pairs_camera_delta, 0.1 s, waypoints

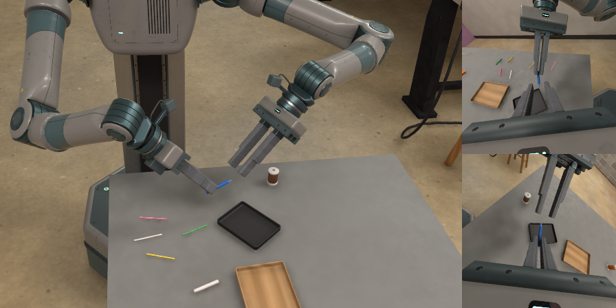R -50 73 1195, 64 54 54, 49 26 -83, 7. L 19 28 1212, -65 76 4, -54 -50 68, 29. Camera 916, 5 -78 -62

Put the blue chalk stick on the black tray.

R: position x=+0 y=+0 z=+0 rotation rx=+0.2 ry=+0.0 rz=+0.6 grip=+1 | L: position x=-1 y=+2 z=+0 rotation rx=+0.0 ry=-0.4 rz=+0.5
